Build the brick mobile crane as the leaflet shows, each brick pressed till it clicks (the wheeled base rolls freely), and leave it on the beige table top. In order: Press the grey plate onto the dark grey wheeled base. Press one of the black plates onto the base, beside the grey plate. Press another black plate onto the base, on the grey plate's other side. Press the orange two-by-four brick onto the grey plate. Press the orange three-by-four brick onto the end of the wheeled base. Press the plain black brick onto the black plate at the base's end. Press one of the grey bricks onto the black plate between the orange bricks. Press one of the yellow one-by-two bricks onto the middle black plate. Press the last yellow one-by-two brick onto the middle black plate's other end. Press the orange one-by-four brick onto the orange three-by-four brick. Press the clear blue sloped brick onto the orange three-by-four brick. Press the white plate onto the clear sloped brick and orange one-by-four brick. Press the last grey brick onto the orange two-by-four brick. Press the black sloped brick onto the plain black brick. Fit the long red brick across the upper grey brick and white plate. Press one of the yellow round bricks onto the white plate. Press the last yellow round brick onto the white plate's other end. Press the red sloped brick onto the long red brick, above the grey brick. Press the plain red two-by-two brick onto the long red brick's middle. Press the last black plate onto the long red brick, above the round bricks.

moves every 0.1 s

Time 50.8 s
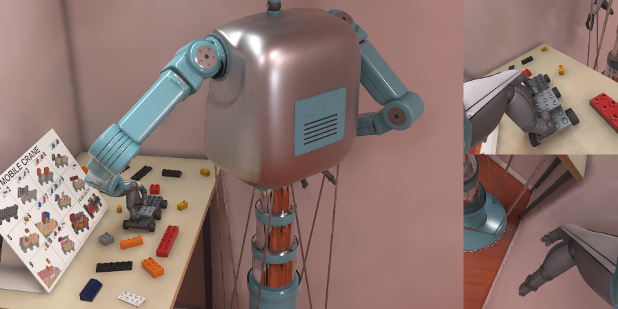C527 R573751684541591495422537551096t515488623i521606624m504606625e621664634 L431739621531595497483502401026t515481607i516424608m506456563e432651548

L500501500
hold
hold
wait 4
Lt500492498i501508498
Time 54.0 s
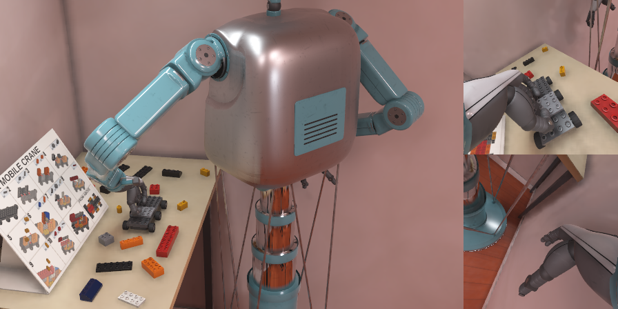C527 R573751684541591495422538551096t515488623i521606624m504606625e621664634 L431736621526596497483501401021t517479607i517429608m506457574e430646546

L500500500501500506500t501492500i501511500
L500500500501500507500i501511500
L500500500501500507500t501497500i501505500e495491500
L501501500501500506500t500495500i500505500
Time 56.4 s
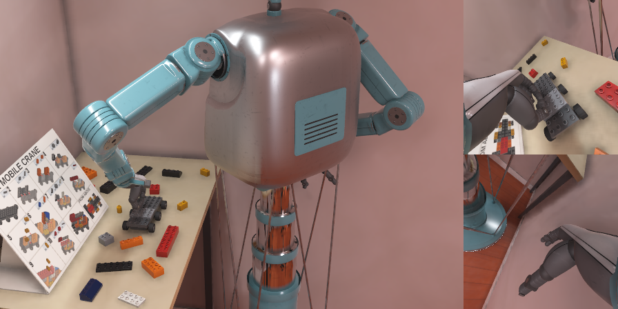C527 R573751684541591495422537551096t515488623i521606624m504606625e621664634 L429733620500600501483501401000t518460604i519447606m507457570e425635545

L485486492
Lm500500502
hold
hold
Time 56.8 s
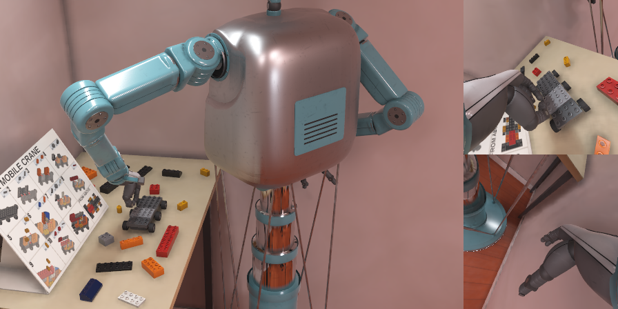C527 R573751684541591495422537551096t515488623i521606624m504606625e621664634 L426730618500600500483500401000t517463607i519443608m507457573e418625550

hold
hold
hold
hold
L501494498t500505500i499494500
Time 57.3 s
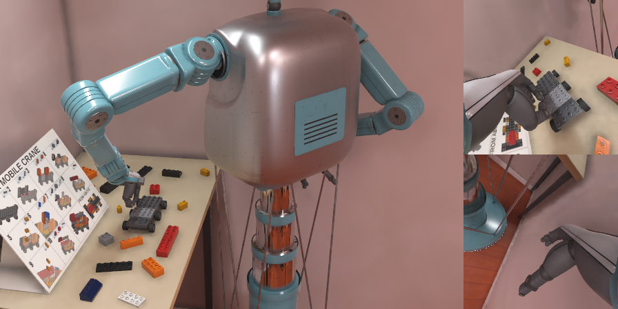C527 R573751684541591495422537551096t515488623i521606624m504606625e621664634 L425730618500600500483500401000t517463607i519443608m507457574e418625550

Re500500499 L497487492t500511500i499489500e480466526
L493486483500499500500t499514501i498485500e480460528
L485492464500495501500t499514500i498486500e489465523
L483501447499492500500
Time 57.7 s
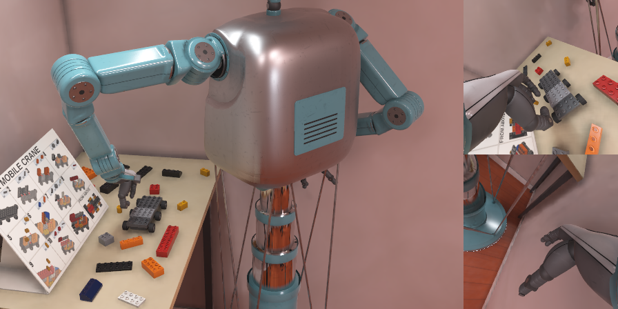C527 R573751684541591495422538551096t515488623i521606624m504606625e621664634 L423725610500600501486501401019t517477607i517429608m507457574e411611560

L479506440500490500500
L478509438500491500500
L478510438500491500500
L478510439499491500500
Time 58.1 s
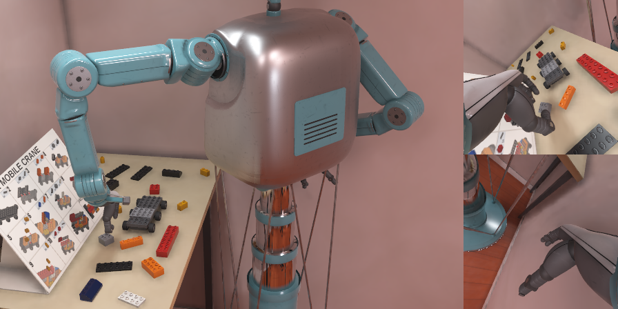C527 R573751684541591495422537551096t515488623i521606624m504606625e621664634 L415728584500600501499501400026t517481607i516424608m507457574e410610561

L479510441499490500500
L481511447500491501500
L486513461500495501500
L491514476
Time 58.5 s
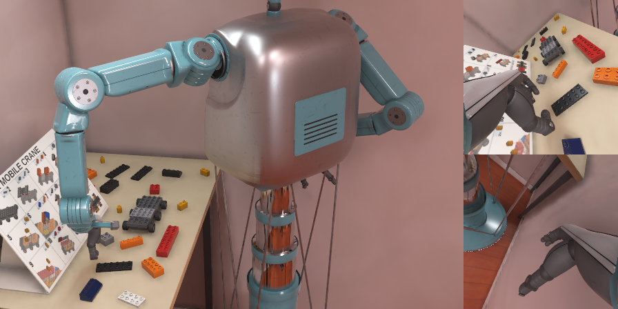C527 R573751684541591495422537551096t515488623i521606624m504606625e621664634 L409732564500600501510501401026t517481607i516424608m507457574e414617554

L496509489
hold
hold
hold
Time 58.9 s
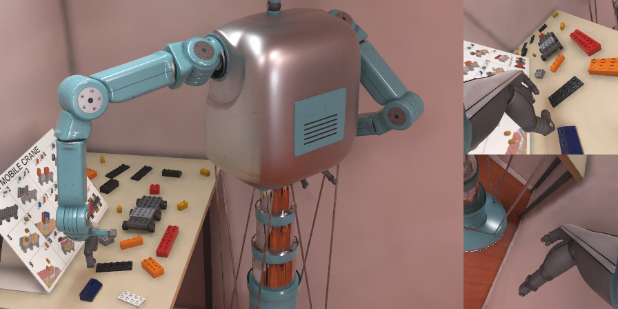C527 R573751684541591495422537551096t515488623i521606624m504606625e621664634 L408735560500600501510501401026t517481607i516424608m507457574e416620552

hold
hold
hold
L501510505
L502520511
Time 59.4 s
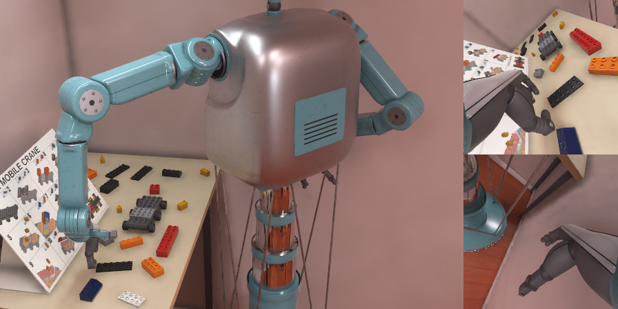C527 R573751684541591495422538551096t515488623i521606624m504606625e621664634 L408738561500600501510501401026t517481607i516424608m507457574e417621551

L503525512
L502524509
L502522505
L501518502
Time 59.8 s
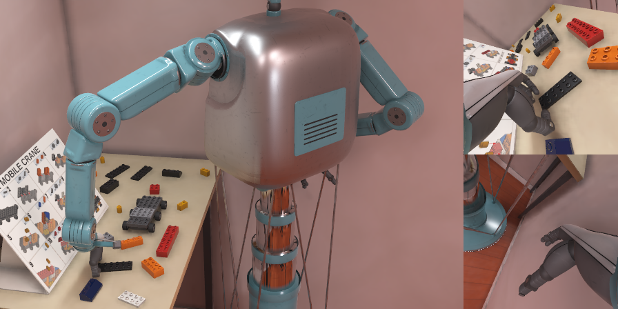C527 R573751684541591495422537551096t515488623i521606624m504606625e621664634 L409747564500600501510501401026t517481607i516424608m507457574e422630547

L500511500
L500504500
hold
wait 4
Lt500495500i500505501
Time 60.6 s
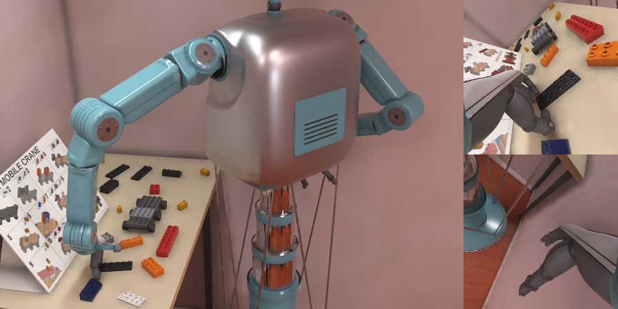C527 R573751684541591495422537551096t515488623i521606624m504606625e621664634 L409749565500600501510501401026t517481606i516425607m507457574e424633546

hold
L500502499
Li501505500
Li500505500
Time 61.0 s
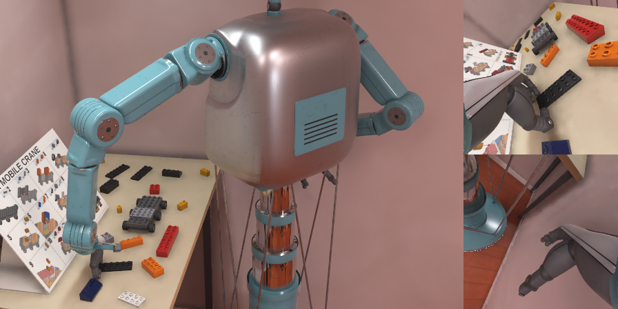C527 R573751684541591495422537551096t515488623i521606624m504606625e621664634 L409749565500600501511501401019t516477606i517429607m507457574e424633546

Lt500501500
Lt500505500
Lt500497499i500504499m500499499
Lt501490498i501508497m500500497
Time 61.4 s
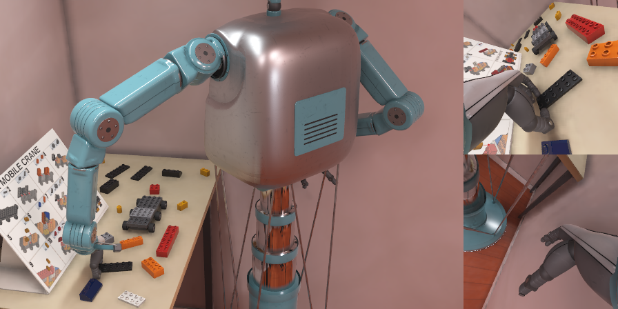C527 R573751684541591495422537551096t515488623i521606624m504606625e621664634 L408749565500600501511501401018t517478606i517433607m507457574e424633546

Lt501484496i502512495
L500500499t501486496m500500497
L500498500t502485495i503514494m500500497
L500495500m500500497
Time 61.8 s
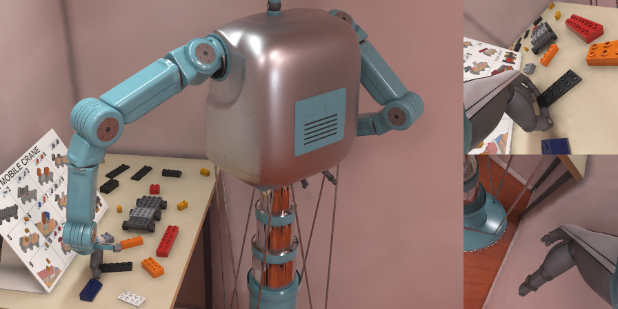C527 R573751684541591495422537551096t515488623i521606624m504606625e621664634 L409749564500600500510500401016t517475607i518433607m507457570e423633546

L500492500m500500497
L501492500
Lm500500497
L500499500
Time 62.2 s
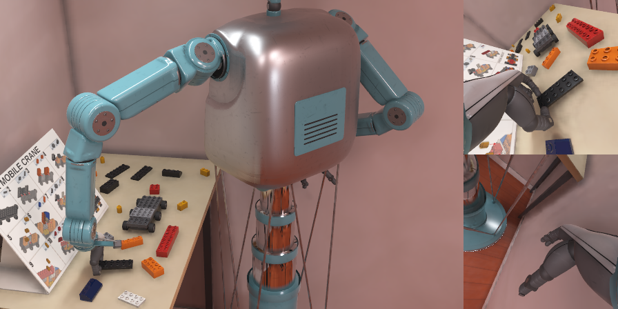C527 R573751684541591495422537551096t515488623i521606624m504606625e621664634 L409746564500600500510500401015t517475607i519433608m507457567e422630547

Lm500500497
hold
hold
Lm500499499e503499497
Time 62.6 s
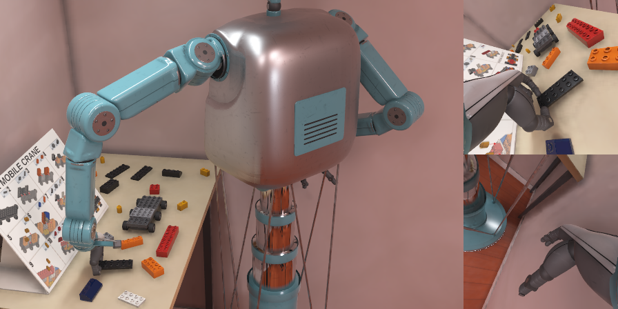C527 R573751684541591495422538551096t515488623i521606624m504606625e621664634 L409746564500600501510501401015t518475607i519433608m507457564e422630547

Le506501493
Le509501490
Le510502489
Le511502489
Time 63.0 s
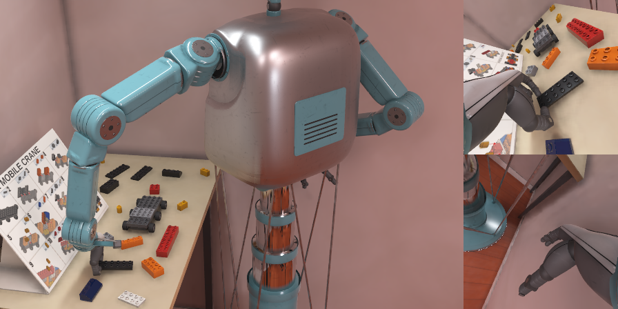C527 R573751684541591495422537551096t515488623i521606624m504606625e621664634 L409746564500600500510500401016t518475607i519433608m507456563e425630544

Le513502488
Le515503487
Le516505487
Le516505488
